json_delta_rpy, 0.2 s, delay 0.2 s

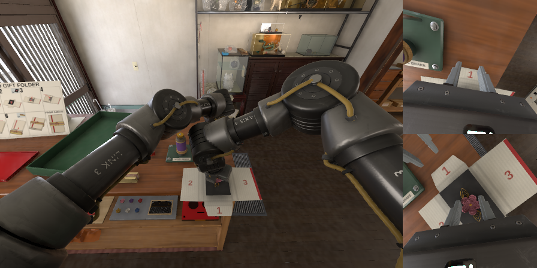R 520 16 45, 40 -12 -91, -27 -96 1, 40. L 666 55 41, 0 0 -100, 18 -98 0, 38. Base. Camera 135 15 555, 78 13 -62, 17 -99 0

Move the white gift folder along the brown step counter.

{"right": {"position": {"x": 0.1, "y": 1.0, "z": -8.3}, "rotation": {"roll": 0.0, "pitch": 0.0, "yaw": -0.5}, "grip": 0.32}, "left": {"position": {"x": 0.2, "y": -0.1, "z": 0.8}, "grip": 0.29}}
